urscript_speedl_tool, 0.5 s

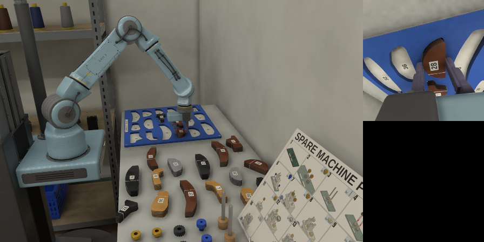R 1 557 1283, 0 100 0, -99 0 -17, 39. Base. Camera 1367, -1 37 93, 100 3 0

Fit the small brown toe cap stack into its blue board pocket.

speedl(in_tool([0.000, 0.000, 0.001, 0.00, 0.00, 0.00]), a=5)
rq_move(64)
set_base([0.000, 0.000, 0.000])
